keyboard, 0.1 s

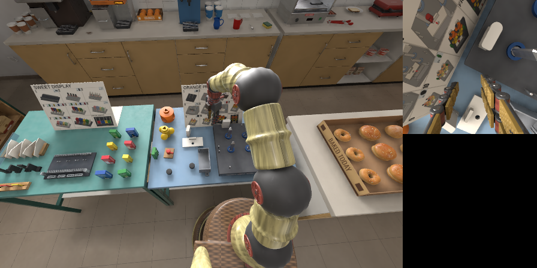R 70 787 610, 0 100 0, 55 0 -84, 42. Base. Camera 933, 0 85 53, 100 0 0

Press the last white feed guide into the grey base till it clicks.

> a18 f4 s3 q6
